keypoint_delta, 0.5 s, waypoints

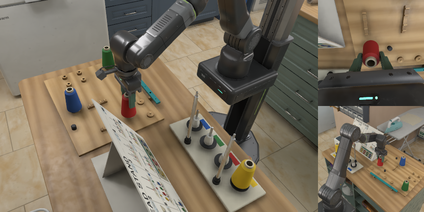R -83 662 672, -1 100 0, -52 0 85, 45. Base. Camera 764, 3 72 70, 100 -4 0

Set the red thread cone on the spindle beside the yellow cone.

R643418467498500504505500496 B500500500
